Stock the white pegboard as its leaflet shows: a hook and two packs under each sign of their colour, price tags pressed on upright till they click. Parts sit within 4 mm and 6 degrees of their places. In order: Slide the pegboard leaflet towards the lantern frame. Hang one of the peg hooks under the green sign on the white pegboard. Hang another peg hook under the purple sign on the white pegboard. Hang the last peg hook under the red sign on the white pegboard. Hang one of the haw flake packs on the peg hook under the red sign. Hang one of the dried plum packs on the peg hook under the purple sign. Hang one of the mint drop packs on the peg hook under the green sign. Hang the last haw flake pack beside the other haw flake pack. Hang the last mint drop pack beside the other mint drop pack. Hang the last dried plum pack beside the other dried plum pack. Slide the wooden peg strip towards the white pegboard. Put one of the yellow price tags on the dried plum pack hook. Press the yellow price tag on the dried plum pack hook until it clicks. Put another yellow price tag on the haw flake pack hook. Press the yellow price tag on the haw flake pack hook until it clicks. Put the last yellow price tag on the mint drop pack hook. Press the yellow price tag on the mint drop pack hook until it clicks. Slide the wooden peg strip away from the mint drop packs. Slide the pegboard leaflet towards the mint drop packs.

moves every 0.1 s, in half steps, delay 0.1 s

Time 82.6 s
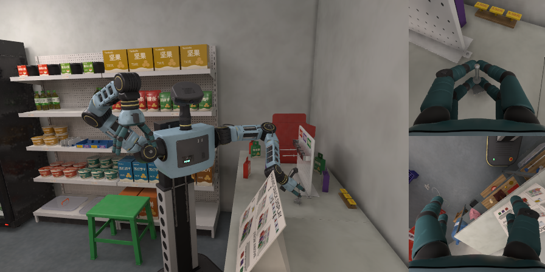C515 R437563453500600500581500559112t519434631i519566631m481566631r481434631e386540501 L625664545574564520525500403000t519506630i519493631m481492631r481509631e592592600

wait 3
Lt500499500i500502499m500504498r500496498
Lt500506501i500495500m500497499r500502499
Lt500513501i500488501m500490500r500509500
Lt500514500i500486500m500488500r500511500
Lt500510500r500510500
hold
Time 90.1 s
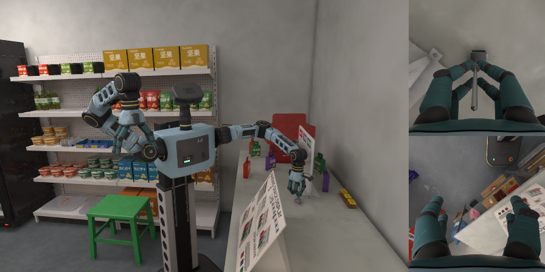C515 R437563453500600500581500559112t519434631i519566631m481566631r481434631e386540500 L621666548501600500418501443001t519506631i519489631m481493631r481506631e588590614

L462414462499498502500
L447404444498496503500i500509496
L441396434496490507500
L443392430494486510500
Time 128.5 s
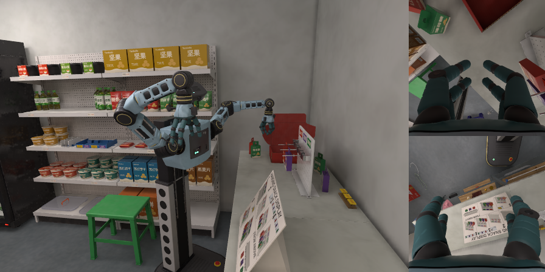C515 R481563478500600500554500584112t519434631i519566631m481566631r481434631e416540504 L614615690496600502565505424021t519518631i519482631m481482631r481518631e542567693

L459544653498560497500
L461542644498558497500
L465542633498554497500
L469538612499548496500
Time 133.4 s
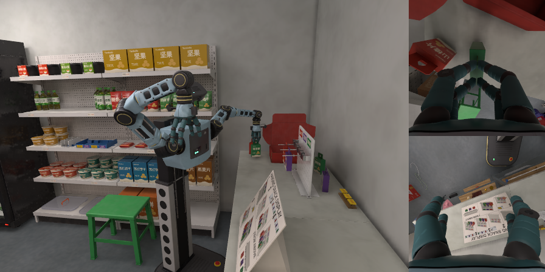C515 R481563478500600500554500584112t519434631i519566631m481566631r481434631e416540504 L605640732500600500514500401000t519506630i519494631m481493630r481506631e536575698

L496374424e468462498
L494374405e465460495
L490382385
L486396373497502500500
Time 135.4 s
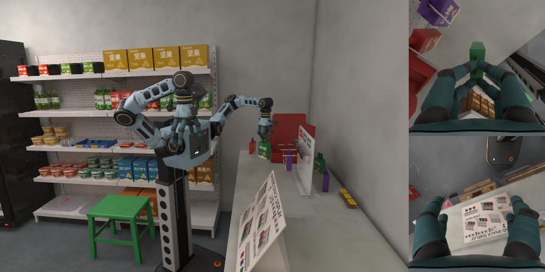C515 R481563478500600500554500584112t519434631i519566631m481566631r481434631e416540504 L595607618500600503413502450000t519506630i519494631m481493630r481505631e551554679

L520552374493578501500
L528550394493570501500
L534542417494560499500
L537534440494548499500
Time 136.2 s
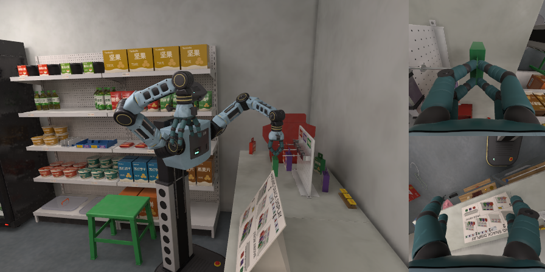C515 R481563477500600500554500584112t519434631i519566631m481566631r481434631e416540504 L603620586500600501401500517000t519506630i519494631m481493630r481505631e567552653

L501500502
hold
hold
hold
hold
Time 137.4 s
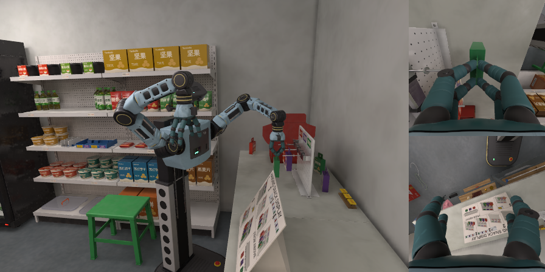C515 R481563478500600500554500584112t519434631i519566631m481566631r481434631e416540504 L604621586501600500402501519000t519506630i519494631m481493630r481505631e568553653

L512498498500498500500
L525498496503496500500e513512482
L538498493e520518477
L542498492503496498500e520518474
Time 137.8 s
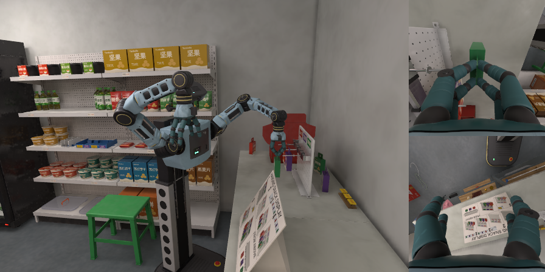C515 R481563478500600500554500584112t519434631i519566631m481566631r481434631e416540504 L606621586500600500402500518000t519506631i519494631m481493630r481505631e569553652

L545496492502496499500
L543496493
L542496492
L543498493
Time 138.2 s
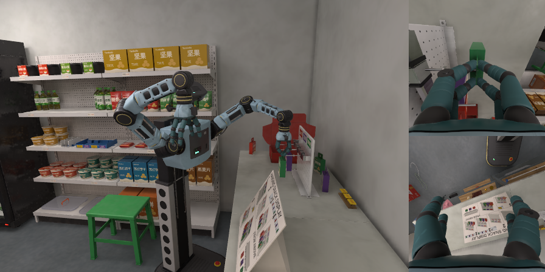C515 R481563477500600500554500584112t519434631i519566631m481566631r481434631e416540504 L613621585500600502401500516000t519506631i519494631m481493630r481505631e572556647

L545496492
L543498493
L536502494
L526506497
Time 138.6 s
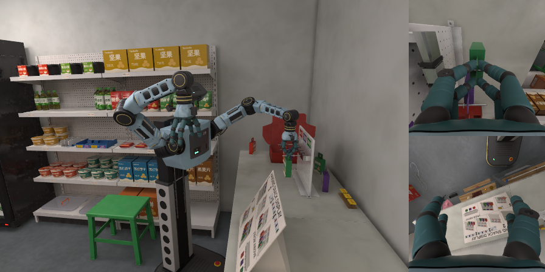C515 R481563478500600500554500584112t519434631i519566631m481566631r481434631e416540504 L621620583500600502401500516000t519506631i519494631m481493630r481505631e574557642

L514506499
hold
hold
hold
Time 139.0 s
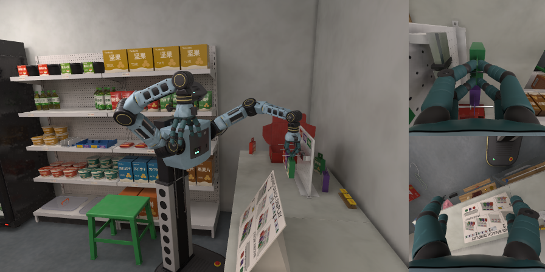C515 R481563478500600500554500584112t519434631i519566631m481566631r481434631e416540504 L625621582500600502401500516000t519506631i519494631m481493630r481505631e574559639

Lt500489495i500517491m500517491r500482491
Lt500496498i500506497m500506497r500494497
Lt500501500i500499500m500499500r500501500
Lt500503500i500497500m500497500r500503500
Lt500505500i500496500m500495500r500505500
Lt500511500i500489500m500489500r500512500
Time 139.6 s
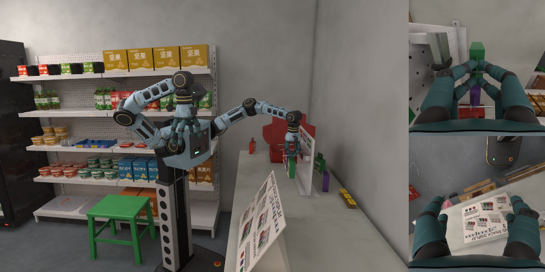C515 R481563478500600500554500584112t519434631i519566631m481566631r481434631e416540504 L625621582501600502401500516001t519509631i519491631m481491631r481508631e574559639

Lt500509500m500492500r500510500
Li500493500r500507500
Lt500501500
hold
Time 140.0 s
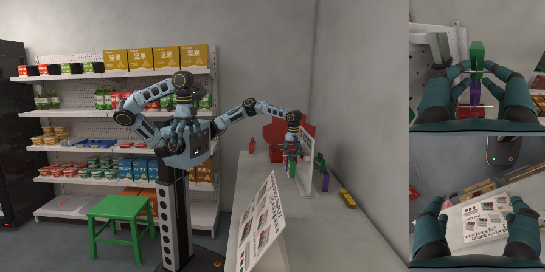C515 R481563478500600500554500584112t519434631i519566631m481566631r481434631e416540504 L625621582501600502401500516020t519518631i519482631m481482631r481518631e574559639

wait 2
L498472501
L498442504499498498500
L496406514499488498500
L492388529500472500500e484478512
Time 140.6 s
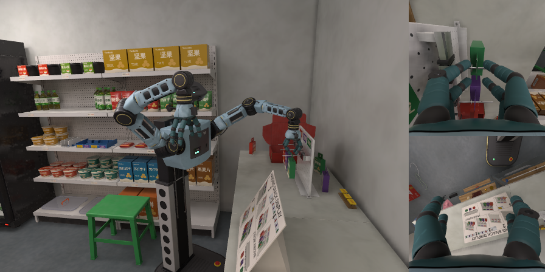C515 R481563477500600500554500584112t519434631i519566631m481566631r481434631e416540504 L625616582501600501401501515020t519518631i519482631m481482631r481518631e574558639

L492384555500452500500e484480528
L494394579500436500500
L497416599500426500500
L501438610501420502500
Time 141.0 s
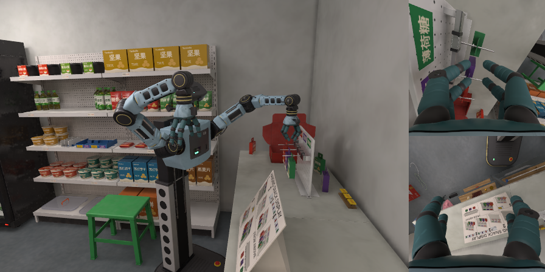C515 R481563477500600500554500584112t519434631i519566631m481566631r481434631e416540504 L624597591501600501401501487020t519518631i519482631m481482631r481518631e571553644

L503460616500420503500
L505474616501420502500
L506488610500426500500
L506498600500434500500
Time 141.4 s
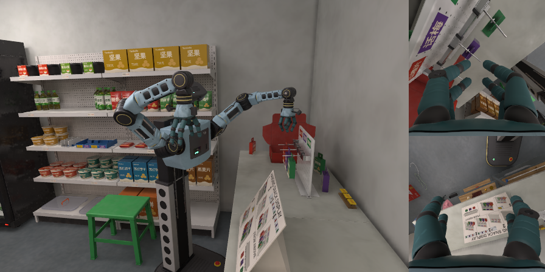C515 R481563478500600500554500584112t519434631i519566631m481566631r481434631e416540504 L625590610500600500417500444020t519518631i519482631m481482631r481518631e567551655

L505504583500446500500
L504506566501456502500
L503506546503470500500
L502504529503480500500
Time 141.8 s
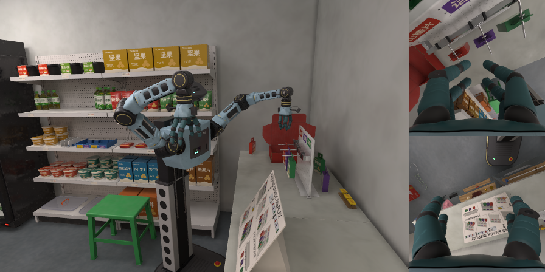C515 R481563478500600500554500584112t519434631i519566631m481566631r481434631e416540504 L627591624500600499438499421020t519518631i519482631m481482631r481518631e564553663

L500502516
hold
hold
hold
hold
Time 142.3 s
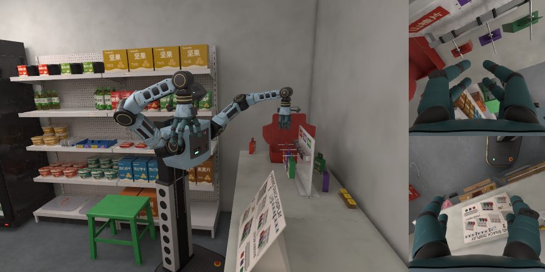C515 R481563478500600500554500584112t519434631i519566631m481566631r481434631e416540504 L627591626500600501443500418020t519518631i519482631m481482631r481518631e563554665

hold
hold
L497498500
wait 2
B499502504
B497508515
B493516532
B489525548
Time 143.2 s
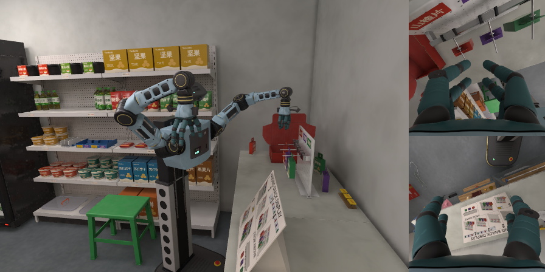C515 R483564478500600500553500585112t519434631i519566631m481566631r481434631e418540504 L627591629500600501445501417020t519518631i519482631m481482631r481518631e563553667

B486531560
B484535568
B483536572
B483536570
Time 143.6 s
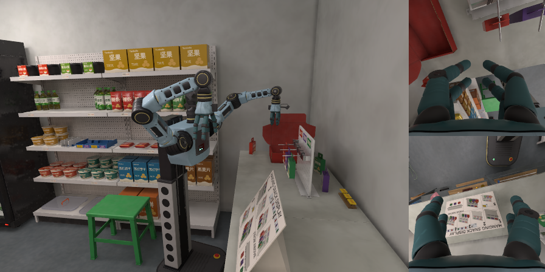C515 R503563496500600500539500592112t519434631i519566631m481566631r481434631e435540511 L621591669500600500459500409020t519518631i519482631m481482631r481518631e551554695

B485532563
B488527553
B491520539
B495511522
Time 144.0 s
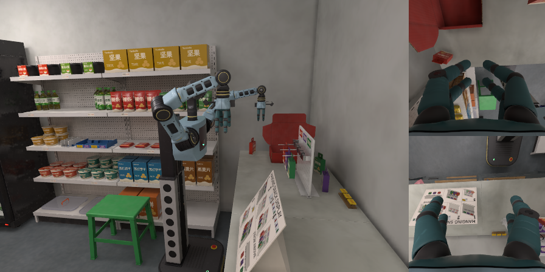C515 R522563520500600500521501598112t519434631i519566631m481566631r481434631e452540521 L606591711500600500476500403020t519518631i519482631m481482631r481518631e533553723

hold
hold
hold
hold
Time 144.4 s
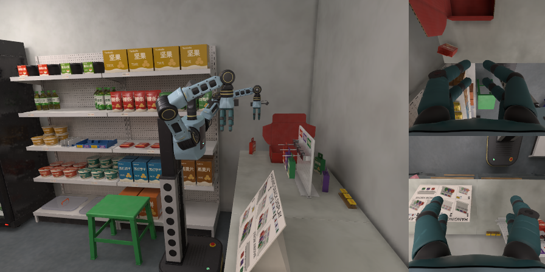C515 R526563524500600500517500598112t519434631i519566631m481566631r481434631e456540523 L602591718500600500480500402020t519518631i519482631m481482631r481518631e529553728

hold
L496514530500488500500
L496526551500474500500
L492544581498454501500
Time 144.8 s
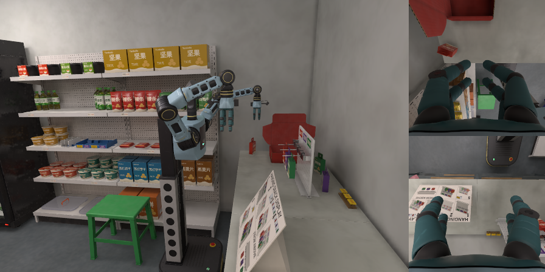C515 R525563524500600500517500598112t519434631i519566631m481566631r481434631e456540523 L602591718500600500480500402020t519518631i519482631m481482631r481518631e529554729

L485554602498438501500
L479564618500426500500
L476570621500420500500
L479574616502418499500
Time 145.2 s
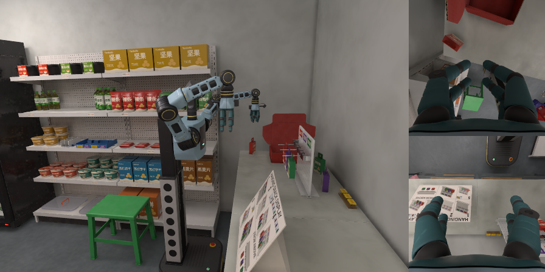C515 R526563524500600500517500598112t519434631i519566631m481566631r481434631e456540523 L601600734499600499513499401020t519518631i519482631m481482631r481518631e526559734

L482578607502418499500
L490582590502420499500
L500584573502426499500
L510582551504438499500
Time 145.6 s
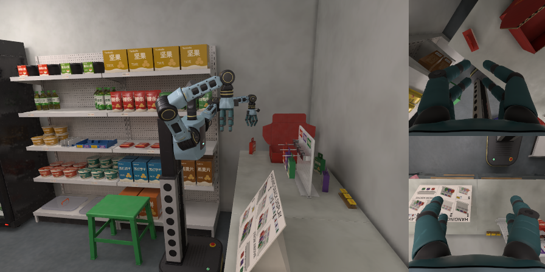C515 R525563524500600500517500598112t519434631i519566631m481566631r481434631e456540523 L599613753500600498557499418020t519518631i519482631m481482631r481518631e524565739

L517574532504450499500
L518556514504466499500
L517538501502480499500
L512520497502490499500
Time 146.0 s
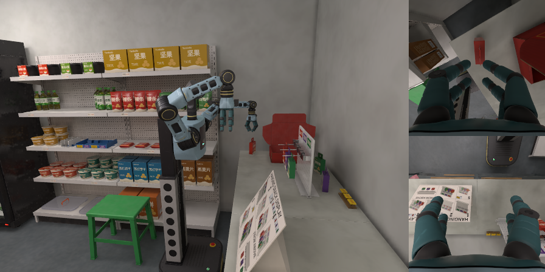C515 R526563524500600500517500598112t519434631i519566631m481566631r481434631e456540523 L601626760500600499580500440020t519518631i519482631m481482631r481518631e528569738

hold
hold
hold
hold
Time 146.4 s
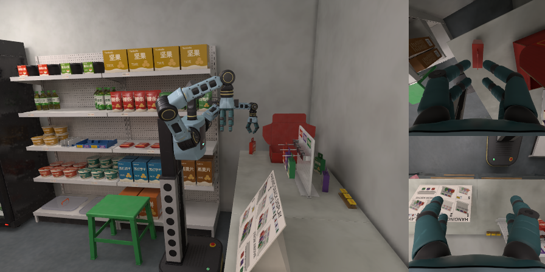C515 R525563524500600500517500598112t519434631i519566631m481566631r481434631e456540523 L603629760500600500583500444020t519518631i519482631m481482631r481518631e530570737

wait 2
L499524498
L499552498
L499570498
L499568498
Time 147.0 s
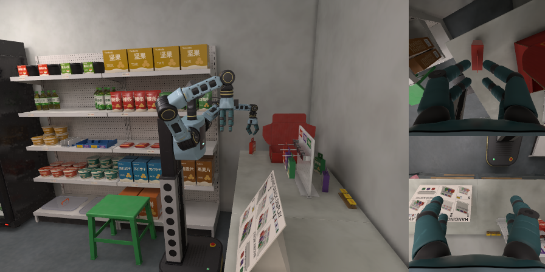C515 R525563524500600500517500598112t519434631i519566631m481566631r481434631e456540523 L603634760500600500583500444020t519518631i519482631m481482631r481518631e530571737

L499550498
L498532499
L498516499
hold
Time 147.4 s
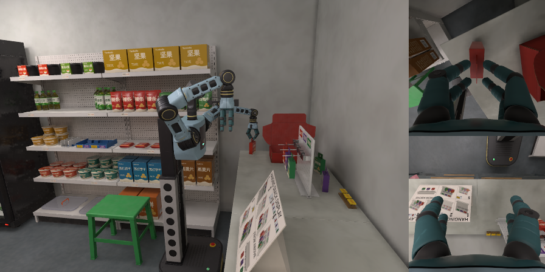C515 R526563524500600500517500598112t519434631i519566631m481566631r481434631e456540523 L603643760500600500583500444020t519518631i519482631m481482631r481518631e531574737

hold
hold
Lt500496500i500506500m500504500r500495500
hold
Lt500496500m500504500r500495500
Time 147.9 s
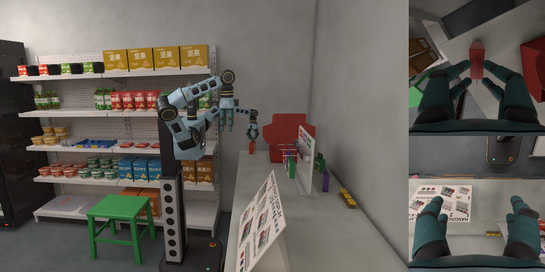C515 R525563524500600500517500598112t519434631i519566631m481566631r481434631e456540523 L603644760500600500583500444016t519516631i519484631m481483631r481516631e531574737

Lt500496500i500506500m500504500r500495500
Lt500496500i500506500m500504500r500495500
Lt500496500i500506500m500504500r500495500
Lt500496501i500506500m500504501r500495500
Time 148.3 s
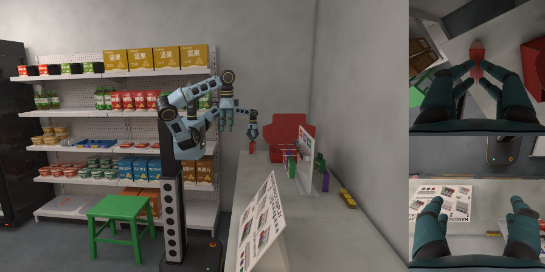C515 R525563524500600500517500598112t519434631i519566631m481566631r481434631e456540523 L603644760500600500583500444004t519511631i519491631m481488631r481511631e531574738

Lt500496501m500504501r500495500
L498494499t500495500i500501500m500505500r500495500
L498472499t500498499i500503499m500502499r500498499
R498500499 L495448497500498500500t500493496i500513494m500510495r500490495e488490503
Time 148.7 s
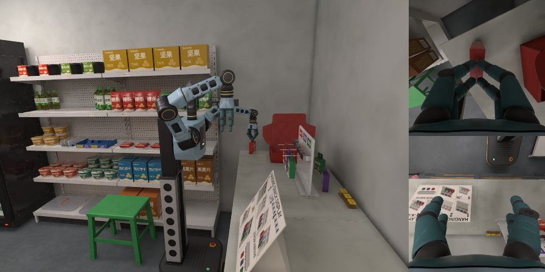C515 R525563524500600500517500598112t519434631i519566631m481566631r481434631e456540523 L603643760500600500583500444000t519508632i519492632m481491632r481507632e531574737

L484424486501482502500t500488493i500523488m500518490r500482489
L467412472502462508500t500484491i500527484m500523486r500477486
L453410451505444511500i500525484m500522487
L443412437506434515500
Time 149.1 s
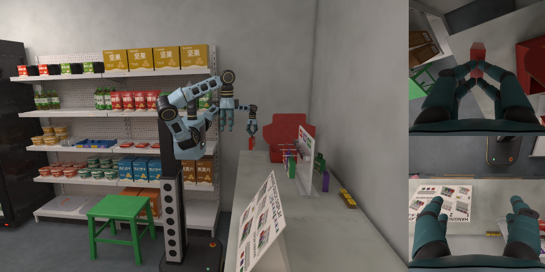C515 R526563524500600500517500598112t519434631i519566631m481566631r481434631e456540523 L601631757498600500589502455000t519507631i519494632m481493630r481505630e528571739

L443422429506434513500i500524485
L446434428505438511500
L457448435504446505500
L466460445502456501500
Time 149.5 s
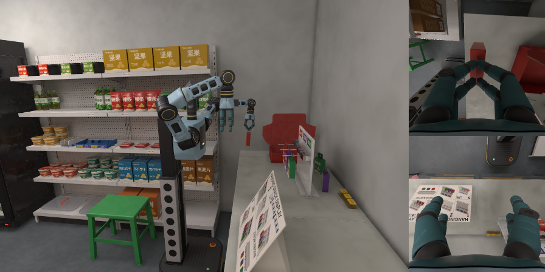C515 R525563524500600500517500598112t519434631i519566631m481566631r481434631e456540523 L592619746492600502599508490000t519507631i519495631m481493630r481505630e520566741

L476472459500468500500
L483482469500478500500
hold
L493496491
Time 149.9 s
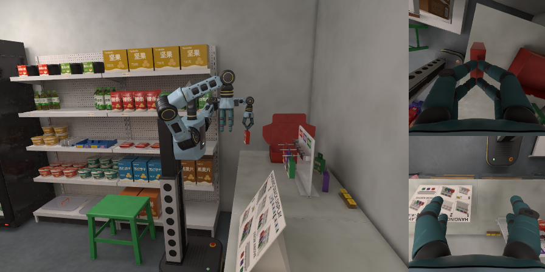C515 R525563524500600500517500598112t519434631i519566631m481566631r481434631e456540523 L588614739492600502599507509000t519507631i519495631m481493630r481505630e516564742

hold
hold
hold
B500496496
B501486484
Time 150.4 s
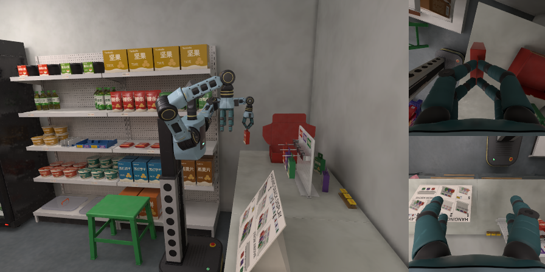C515 R526563524500600500517500598112t519434631i519566631m481566631r481434631e456540523 L588614739492600502599508510000t519507631i519495631m481493630r481505630e516564742

B502472467
B503458451
B503448440
B502442433
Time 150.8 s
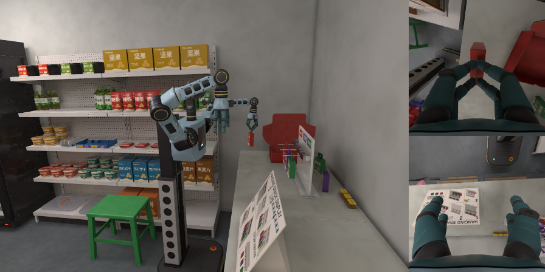C515 R516563511500600499525501597112t519434631i519566631m481566631r481434631e446540514 L596615720492600501600508502000t519507631i519495631m481493630r481505630e524564727

Li500525484m500521488 B502441431
B502445435
B502453445
B502465459
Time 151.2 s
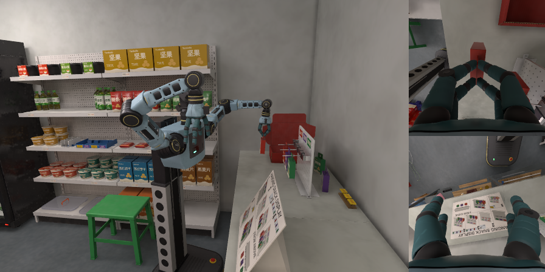C515 R488564478500600500544500590112t519434631i519566631m481566631r481434631e421540497 L606613668493600504598508483000t519507631i519495631m481493630r481505630e538564691

B502479476
hold
hold
hold
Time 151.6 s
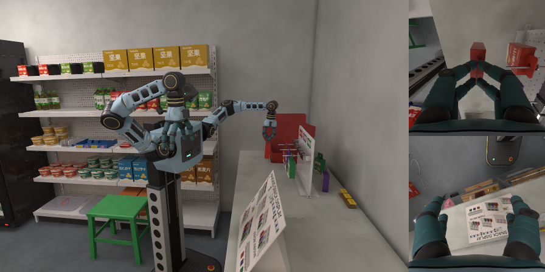C515 R474564466500600501551500586112t519434631i519566631m481566631r481434631e409540491 L608613646493600505596508475000t519507631i519495631m481493630r481505630e542564675

hold
hold
hold
hold
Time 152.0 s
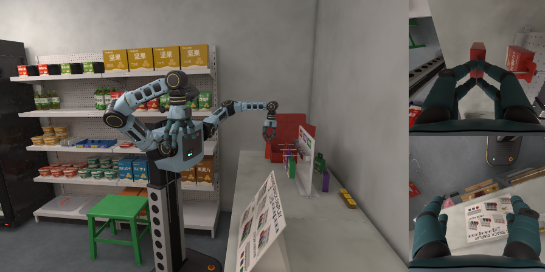C515 R475563469500600500551500586112t519434631i519566631m481566631r481434631e409540491 L608614648493600504596508475000t519507631i519495631m481493630r481505630e542564676

hold
hold
L505512489499498498500
L512524476498496497500
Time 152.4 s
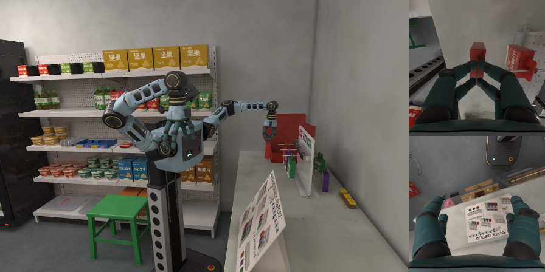C515 R475563468500600500551500586112t519434631i519566631m481566631r481434631e409540491 L608614648493600504596508475000t519507631i519495631m481493630r481505630e542564675

L523532471496492491500
L530532476493490488500
L529526486493490488500
L522518494
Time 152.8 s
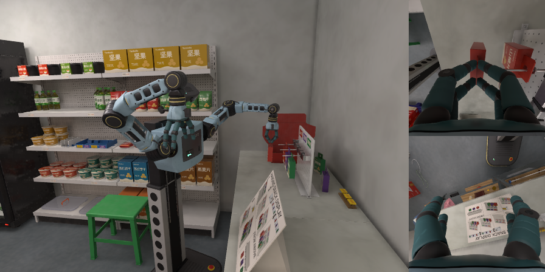C515 R475563468500600500551500586112t519434631i519566631m481566631r481434631e409540491 L612619644496600502598504478000t519507631i519495631m481493630r481505630e544564674

L513510498
hold
hold
hold
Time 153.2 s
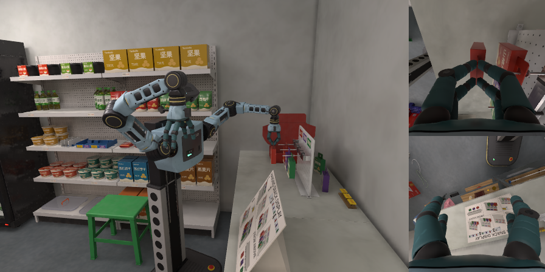C515 R475563468500600500551500586112t519434631i519566631m481566631r481434631e409540491 L615621643499600500598501481000t519507631i519495631m481493630r481505630e545565673

hold
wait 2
L510496497500496500500
L524494495501494502500
L535492494502492503500t500486493i500526483
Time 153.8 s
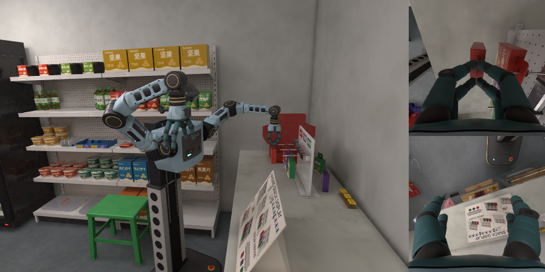C515 R475563468500600500551500586112t519434631i519566631m481566631r481434631e409540491 L616621643500600500598500481000t519507631i519495631m481493630r481505630e545564672

L539494492502494503500
L540494491501496502500
L540496491
L534500492
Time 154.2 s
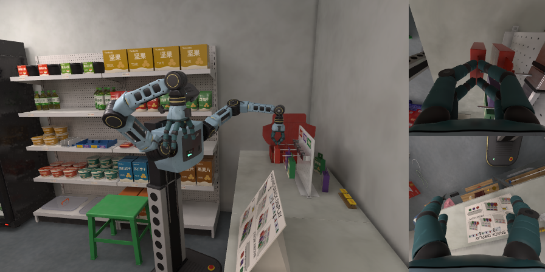C515 R475563468500600500551500586112t519434631i519566631m481566631r481434631e409540491 L622621641497600501599503485000t519507631i519495631m481493630r481505630e551562664

L524506495
L512504496
hold
hold
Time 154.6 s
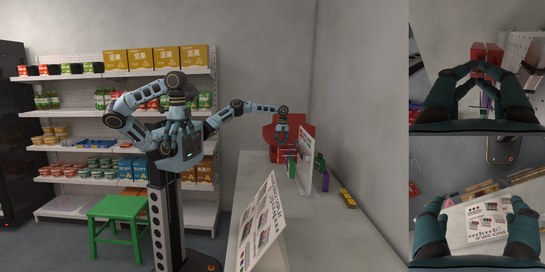C515 R475563468500600500551500586112t519434631i519566631m481566631r481434631e409540491 L627621640497600501599503485000t519507631i519495631m481493630r481505630e555562659

hold
Lt500489495i500520488m500516492r500484491
Lt500496499i500507497m500506498r500494498
Lt500501500i500499500m500499500r500501500
Lt500503500i500497500m500497500r500503500
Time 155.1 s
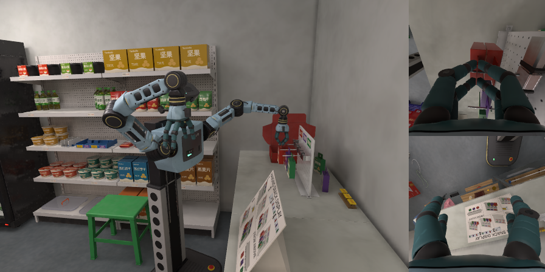C515 R475563468500600500551500586112t519434631i519566631m481566631r481434631e409540491 L628621640498600501599502485000t519507631i519494631m481493631r481506631e555562659

Lt500505499i500495499m500495499r500505499
Lt500507500i500491499m500493500r500508500
Lt500505500i500493499m500495500r500506500
L498500501i500496500m500498500
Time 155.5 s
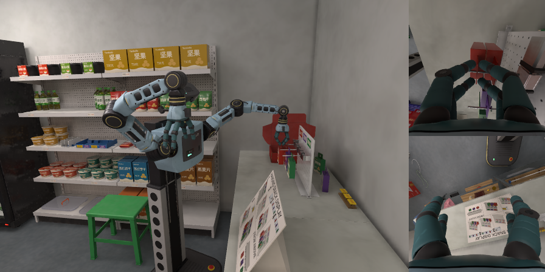C515 R475563468500600500551500586112t519434631i519566631m481566631r481434631e409540491 L628621640498600501599502485007t519512631i519489631m481488630r481511631e555562659

hold
hold
hold
L497474500t500503500i500497500m500496500r500504500
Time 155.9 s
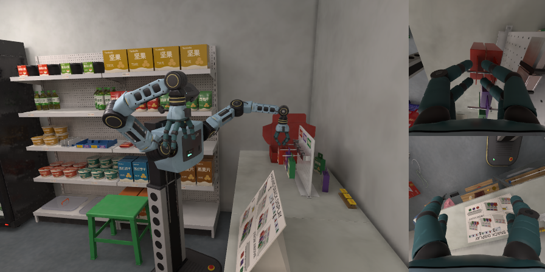C515 R475563468500600500551500586112t519434631i519566631m481566631r481434631e409540491 L628622640498600501599502485014t519515631i519485631m481486631r481514631e555562659

L496446498
L496416495
L497398490
L496394491503506500500
